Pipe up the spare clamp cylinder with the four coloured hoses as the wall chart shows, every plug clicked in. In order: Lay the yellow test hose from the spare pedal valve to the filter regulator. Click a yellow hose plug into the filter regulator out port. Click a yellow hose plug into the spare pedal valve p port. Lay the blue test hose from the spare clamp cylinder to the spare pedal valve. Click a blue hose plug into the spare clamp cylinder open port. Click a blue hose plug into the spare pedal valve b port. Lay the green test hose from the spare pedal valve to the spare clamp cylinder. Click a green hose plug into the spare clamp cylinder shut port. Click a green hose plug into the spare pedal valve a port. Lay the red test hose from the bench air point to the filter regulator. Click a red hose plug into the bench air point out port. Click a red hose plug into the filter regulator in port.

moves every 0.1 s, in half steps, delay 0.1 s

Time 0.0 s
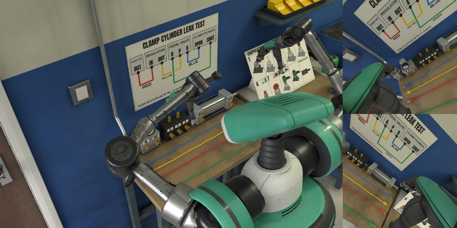C538 R587692562501600499437501578096t515488623i521606624m504606625r487607622l472604602e647704509 L496705507500600499562499422096t515512623i521394624m504394625r487393622l472396602e455675426

hold
B500496499
B500486495
B499473491
B498463487
B498459486
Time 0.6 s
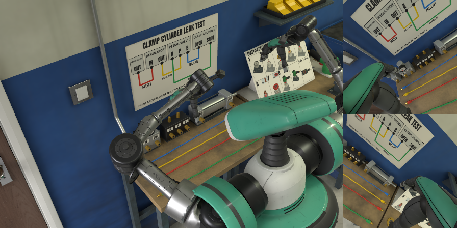C538 R593691565501600500439501579096t515488623i521606624m504606625r487607622l472604602e652704511 L502705511501600500561499421096t515512623i521394624m504394625r487393622l472396602e459675431

B499460486
B499467489
B499478493
hold
hold
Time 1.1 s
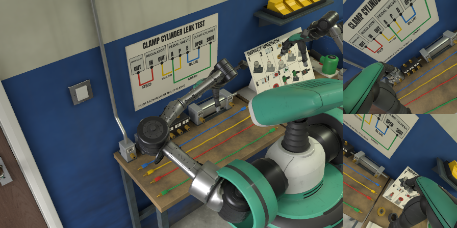C538 R615692575500600499442501581096t515488623i521606624m504606625r487607622l472604602e670704517 L521705524500600499558499419096t515512623i521394624m504394625r487393622l472396602e474675445

R493496494
hold
hold
hold
hold
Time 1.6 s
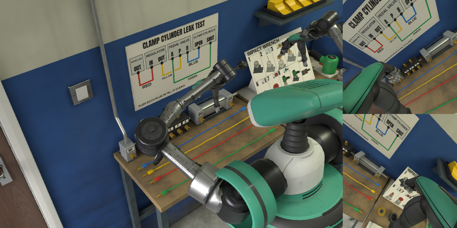C538 R614692574500600499442501581096t515488623i521606624m504606625r487607622l472604602e671704517 L521705523500600499558499419096t515512623i521394624m504394625r487393622l472396602e474675445

hold
hold
R500492498e498498501 L500492498e502536517
R502482499e495490503 L502480500e508576535
R502478500e495484503 L502478500e520596544
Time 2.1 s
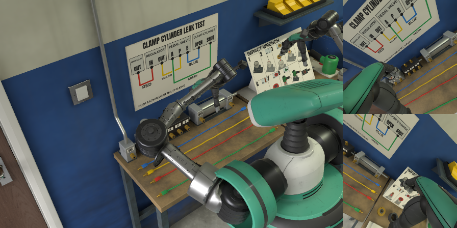C538 R614691574500600499442501581096t515488623i521606624m504606625r487607622l472604602e671704517 L520704523500600499558499419096t515512623i521394624m504394625r487393622l472396602e474677446

R500488502e495492503 L498490500e529596540
Le524570526
L498504501
hold
hold
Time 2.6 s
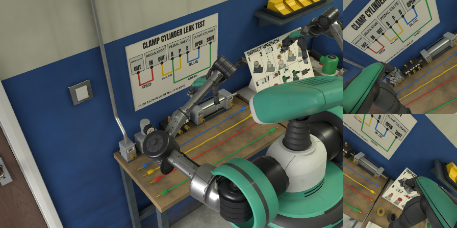C538 R614689574500600499442501581096t515488623i521606624m504606625r487607622l472604602e670702518 L520702523500600499558499419096t515512623i521394624m504394625r487393622l472396602e479695454

hold
E505498
E526490
E554479
E578470
E583469
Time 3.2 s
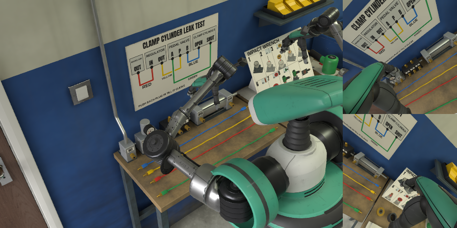C538 R614689574500600499442501581096t515488623i521606624m504606625r487607622l472604602e670702518 L520702523500600499558499419096t515512623i521394624m504394625r487393622l472396602e479695454

E564476
hold
hold
hold
hold
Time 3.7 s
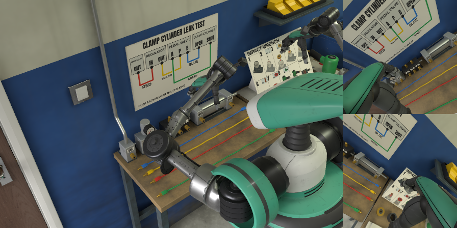C538 R614689574500600499442501581096t515488623i521606624m504606625r487607622l472604602e670702518 L520702523500600499558499418096t515512623i521394624m504394625r487393622l472396602e479695454

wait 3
Lm500503500
Li498500500m500520498r500513502l500503502
Li496500500m500547483r500540494l502524507
Li495500500m502555459r502561468l506556494
Lm502538455r503550450l507560465
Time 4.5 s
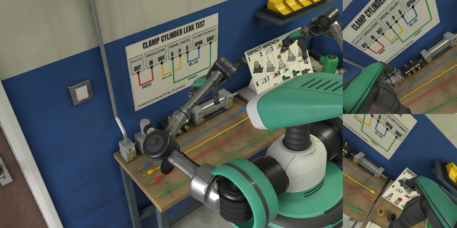C538 R614689574500600499442501581096t515488623i521606624m504606625r487607622l472604602e670702518 L520702523500600499558499418084t515512623i518395624m504431615r487423620l473412609e479695454

Li498500500m502514468r502523457l504536454
Lr501504479l501509466
hold
Lr500500498
Rm500497500 Lr500500495l501499498
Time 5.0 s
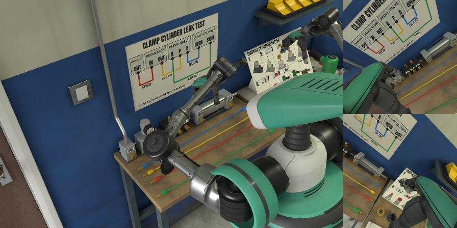C538 R614689574500600499442501581096t515488623i521606624m504606625r487607622l472604602e670702518 L520702523500600499558499419072t515512623i515394624m506456575r490460570l478462562e479695454

Ri498500500m500480498r500487501l500497502 Lr500499497
Ri496500500m500453483r500460494l502476507 Lr500500498
Ri495500500m502445459r502439468l506444494 Lr500500499
Rm503462455r503450451l507440465
Ri498500500m502486468r502477458l504464454
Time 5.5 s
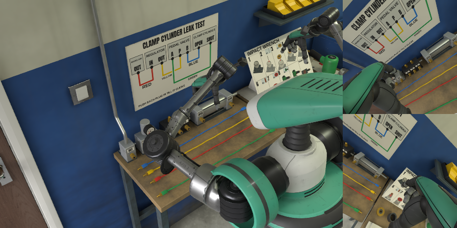C538 R614689574500600499442501581075t515488623i517605624m505550596r488551602l476560604e670702518 L520702523500600499558499418072t515512623i515394624m506456574r490460567l479461560e479695454

Rr501496479l501492468
Rl500501486
Rt500501500i500499500r500500494l501501494 Lt500499500i500501500
R494518505502500497500t500506501i500493501e503506495 L488514496499500502500t500494502i500506502e487496488
R483542513505500493500t500511501i500488501e505516493 L469534492497500505500t500489501i500511501e471488469
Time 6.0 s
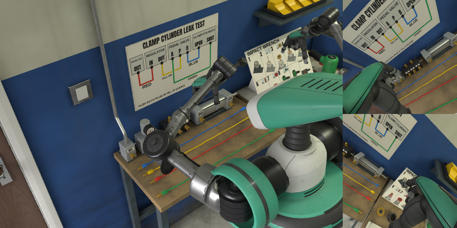C538 R614689574500600499442501581070t515489623i515604624m506544575r490540568l479539560e670702518 L520702523500600499558499418071t515511623i515396624m506456574r490460566l479461560e479695454

R473570520507500490500t500514500i500485497e499532494 L448558490493500510500t500486500i500515498e456480451
R467584526508500489500t500513496i500486491 L437572489492500511500t500489498i500512496e455474446
R465596529509500487500t500512489i501487483 L429580486491500513500t500491493i500510489e458476443
R465600529511500488500t501512484i501489487 L427582485491500513500t500489486i500511484e466498451
R465600529512500487500t501509487i501490493 L427582485491500513500t501490485i501510487e473516459
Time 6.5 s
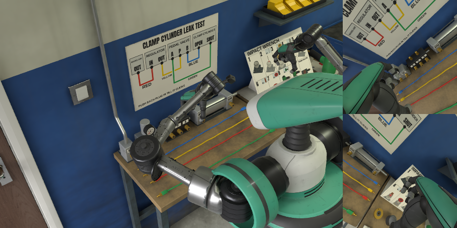C538 R607708581510599505442501581037t516510617i516579612m506544575r490540566l479539559e669709517 L506718520491599492558499419041t516493620i515417617m506456574r490460566l479461560e470690443

R465602529510500485500t501511492i501490498e487540498 L429584486491500513500t501490489i501510494e478528462
R463600530510500485500t500510497i501489499e483536500 L428582488491500516500t501488495i501510499
R461600531511500488500t501511499i501494499 L428584488491500516500t501490498i502512500
R463602530512500487500t501508500i501495500 L429586486490500515500t501490499i501505500
R463600530512500487500t501506500i500497500 L429584486491500513500i501504500
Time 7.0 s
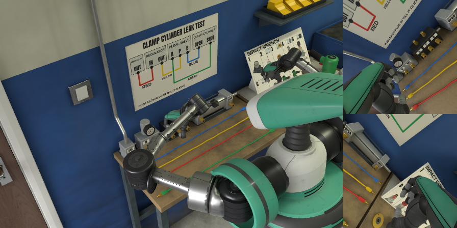C538 R598734588522597514442501582014t517526606i518566607m506544574r490540566l479539559e666718516 L487740516479596484558500419015t517475607i518434608m506456574r490460566l479461560e464696434

R465600532512500487500t500499500i500499500 L429584486492502514500t500496500i500502500
R463598530511500488500t500502498i501492497m500500498r500501498l500500499 L429584486492500514500t499503499i500504498l500500499
R466594527511500488500t500499500i500499500m500499500r500501500l500500501 L433580487492500514500t500505500i500501500
R470586525510500490500t500503499i500497499l500500501 L442574488493500513500t500498500
R476574523509500491500t500501501i499503502m500500501r500500501 L449564488493500510500t501493498i501506498m500500499r500500499
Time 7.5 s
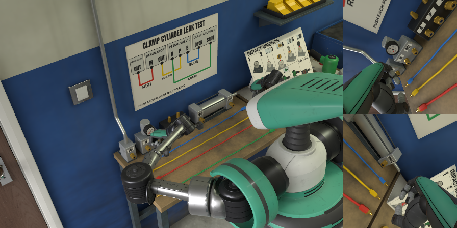C538 R590759596533592522442501581007t518530606i518560607m506543574r490540566l479539559e657728517 L469761513468592477558500418012t517474606i518437607m506456574r490460566l479461559e462703427

R479562519507500493500 L457554491494500508500t500501500i499500500
R482548514507500493500 L466542493497500508500t500500501i499498501m500501500r500500501l500500501
R486538512i500501500 L475534494498502506500t500500501m500500501r500500501
R491522509504500498500 L483520496i500499500
R498510503 L494508498499500502500t500499500
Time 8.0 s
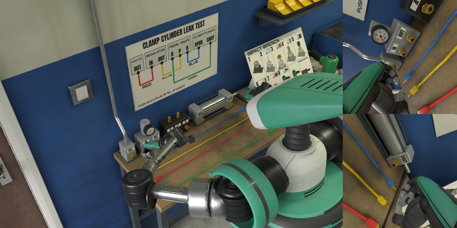C538 R586772600538589527442500582007t518531607i518563608m506543574r490540566l479539560e650735517 L460772511462589473557500418008t517470606i518437608m506457574r490460566l479461560e462708426

hold
hold
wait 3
R502498501
hold
hold
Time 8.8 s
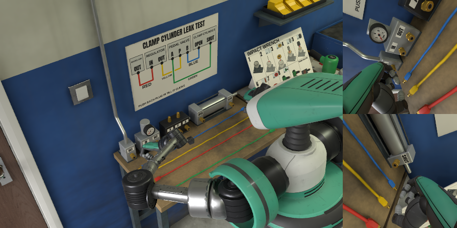C538 R586773600538588527442500582007t518531607i518563608m506543574r490540566l479539560e649735517 L459773510462588473557500418008t517469606i518437608m506456574r490460566l479461560e462708426

hold
hold
Le503524492
Le508548486
L498500499e513560485
Le516558484
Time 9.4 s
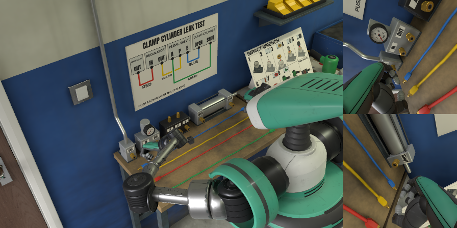C538 R586773601538588527442500582007t518531607i518563608m506543574r490540566l479539560e649735517 L459773510462588473557500418008t517469606i518437608m506456574r490460566l479461560e463713424

Le519556487
Le523558489
Le527558490
Le529554491
L498500499
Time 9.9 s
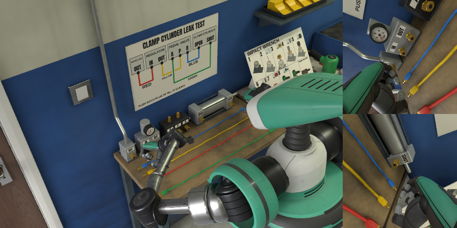C538 R586773601538588527442500582007t518531607i518563608m506543574r490540566l479539560e649735517 L459773511462588473557500418008t517469606i518437608m506456574r490460566l479461560e468727421

hold
L498498499
hold
hold
hold
Re506484509
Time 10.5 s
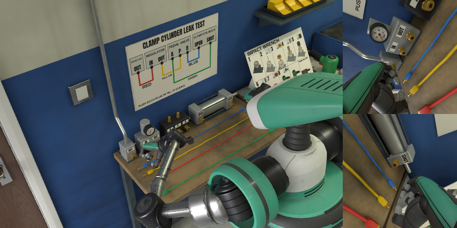C538 R586773601538588527442500582007t518531607i518563608m506543574r490540566l479539560e649735517 L459773510461588473557500418008t517469606i518437608m506456574r490460566l479461560e470731421

R498498499e515462520
Re520446527
Re519442526
Re515444523
Re509450521
